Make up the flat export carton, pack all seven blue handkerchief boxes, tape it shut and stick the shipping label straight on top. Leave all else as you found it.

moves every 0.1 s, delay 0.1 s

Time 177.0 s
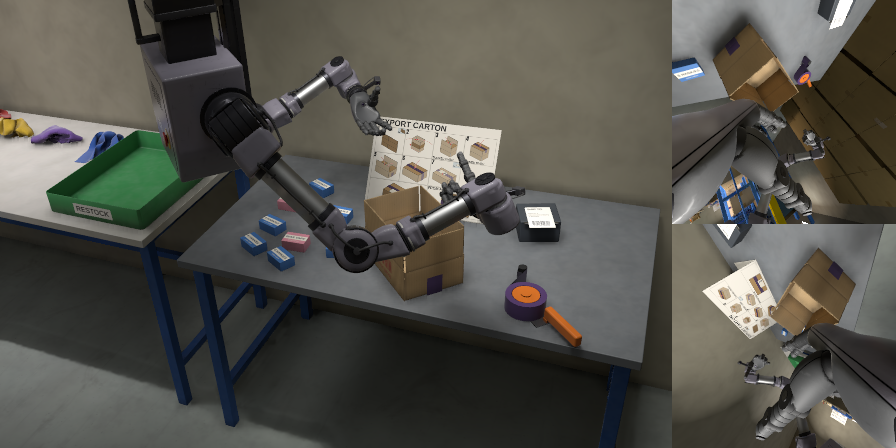C533 R560714629467455583484589542096t515488623i526604625m505607626r489540566l473537560e498718559 L520714727533455417483411542096t515512623i526396625m505393625r484393621l460398603e427723739

R500477500e500477500 L500477500e500477500
R500476500e501477500 L500476500e500477500
R500479500e501478501 L500479500e500478500
R500478500e501478500 L500478500e500478500
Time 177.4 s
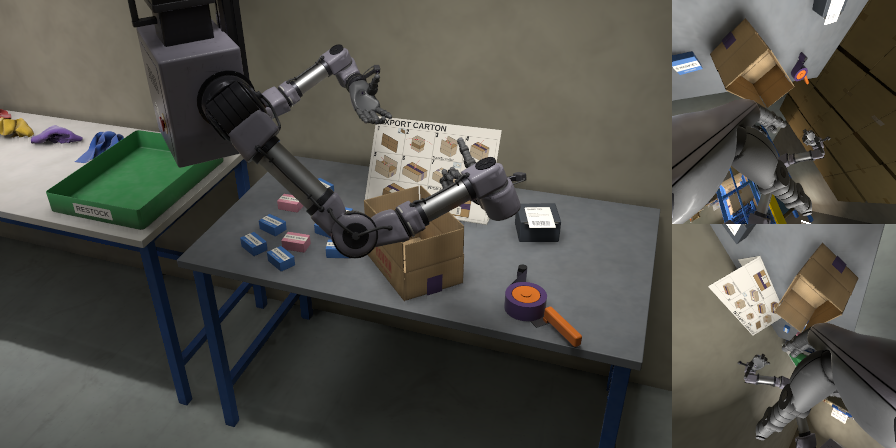C533 R559703629467455583484589542096t515488623i526604625m505607626r489540566l473537560e498707559 L520703727533455417483411542096t515512623i526396625m505393625r484393621l460398603e427711738

R500478500e501478500 L500478500e500478500
R500478500e501478500 L500479500e500479500
R500479500e500478500 L500479500e500478500
R500479500e500478501 L500479500e500478500
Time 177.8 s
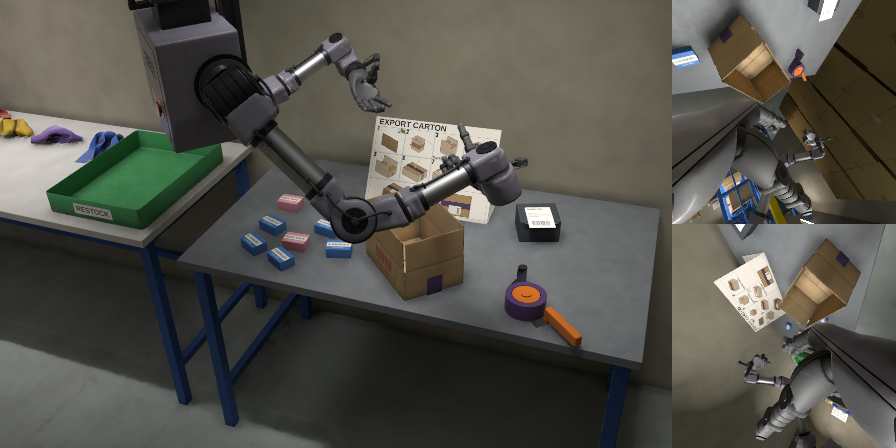C533 R559696629467455583484589542096t515488623i526604625m505607626r489540566l473537560e498700559 L520695727533455417483411542096t515512623i526396625m505393625r484393621l460398603e427705738

R500480500e500478501 L500480500e500478499
R500484500e500479502 L500484500e500479499
R500487500e500483502 L500487500e500483499
R500492500e500490501 L500491500e500490500
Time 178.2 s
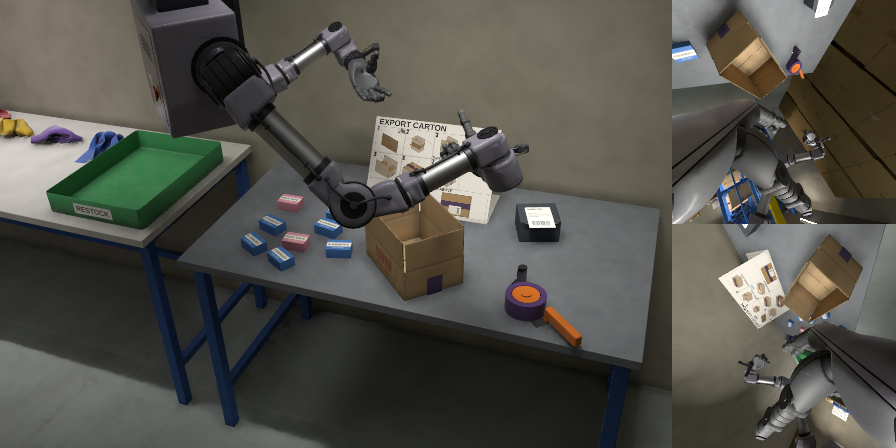C533 R560688629467455583484589542096t515488623i526604625m505607626r489540566l473537560e498691559 L520687728533455417483411542096t515512623i526396625m505393625r484393621l460398603e427696738

R500495500 L500495500e500496500
hold
L500499500
hold
